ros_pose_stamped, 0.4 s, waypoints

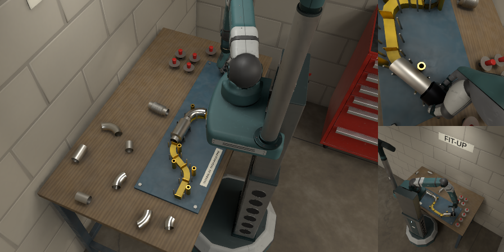R 151 -472 902, -53 -28 -80, 71 36 -60, 28, tips 16 16 124, 15 74 125, 6 45 63. Base. Camera 14 849 2162, 16 -58 -80, -96 -27 0
pose: {position: {x: 0.1512, y: -0.4724, z: 0.9016}, orientation: {x: -0.495, y: -0.809, z: 0.272, w: 0.164}}
gripper: {position: 0.0284}
thumb: {thumb_x: 0.0158, thumb_y: 0.0160, thumb_z: 0.1245}
index: {index_x: 0.0152, index_y: 0.0740, index_z: 0.1253}
middle: {middle_x: 0.0064, middle_y: 0.0447, middle_z: 0.0630}
base: {forward: 0.0000, left: 0.0000, turn_left: 0.000}

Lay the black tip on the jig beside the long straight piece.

pose: {position: {x: 0.1528, y: -0.4708, z: 0.9004}, orientation: {x: -0.495, y: -0.809, z: 0.270, w: 0.166}}
gripper: {position: 0.0354}
thumb: {thumb_x: 0.0156, thumb_y: 0.0102, thumb_z: 0.1245}
index: {index_x: 0.0147, index_y: 0.0795, index_z: 0.1253}
middle: {middle_x: 0.0064, middle_y: 0.0447, middle_z: 0.0629}
base: {forward: 0.0000, left: 0.0000, turn_left: 0.001}
